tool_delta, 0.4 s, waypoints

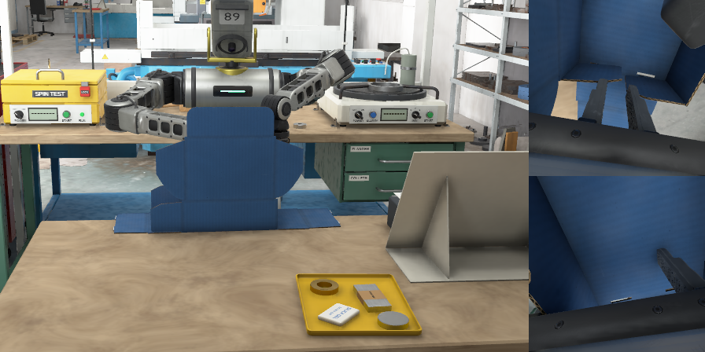R -137 569 1750, 0 100 -3, 11 -3 -99, 100. L 33 502 1736, -1 100 -6, -11 5 99, 26. Base. Camera 1433, 1 26 97, 100 -2 0

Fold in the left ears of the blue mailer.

R437505421500502497499 L499507518494498501510 B500500500
